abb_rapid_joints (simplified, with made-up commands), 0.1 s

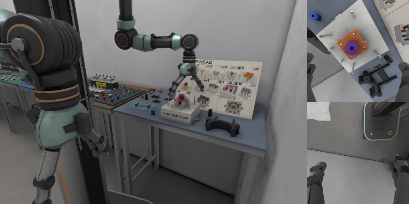R joints -44 19 125 13 -80 -79, 181 -289 138, 0 0 -100, 0 100 0, 126, tips 0 -75 146, 12 74 147, -12 74 147. L joints -18 15 109 15 -91 -136, 319 302 133, 0 0 -100, 78 63 0, 126, tips 0 89 136, 12 -91 136, -12 -91 136. Torso joints 945. Base. Camera 392 -471 374, -28 89 -35, 95 30 -2
T_ROB_R: MoveAbsJ [-44.0,18.7,125.3,13.5,-80.1,-79.2], v10, fine, tool0;
T_ROB_R: g_MoveTo 126.1;
T_ROB_R: Set_thumb [0.0,-74.9,145.6];
T_ROB_R: Set_index [11.5,73.6,146.7];
T_ROB_R: Set_middle [-11.5,73.6,146.7];
T_ROB_L: MoveAbsJ [-17.7,15.4,109.3,14.9,-91.0,-136.0], v10, fine, tool0;
T_ROB_L: g_MoveTo 126.1;
T_ROB_L: Set_thumb [0.0,89.3,136.3];
T_ROB_L: Set_index [11.5,-90.6,136.1];
T_ROB_L: Set_middle [-11.5,-90.8,136.3];
Set_torso [945.0];
Set_base [0.0,0.0,0.0];

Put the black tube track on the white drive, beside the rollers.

T_ROB_R: MoveAbsJ [-44.0,18.6,125.3,13.4,-80.1,-79.2], v10, fine, tool0;
T_ROB_L: MoveAbsJ [-10.1,8.9,101.1,9.0,-90.9,-131.5], v400, fine, tool0;
T_ROB_L: Set_thumb [0.0,85.8,138.8];
T_ROB_L: Set_index [11.5,-83.7,140.8];
T_ROB_L: Set_middle [-11.5,-82.9,140.8];
Set_base [0.1,0.0,0.0];
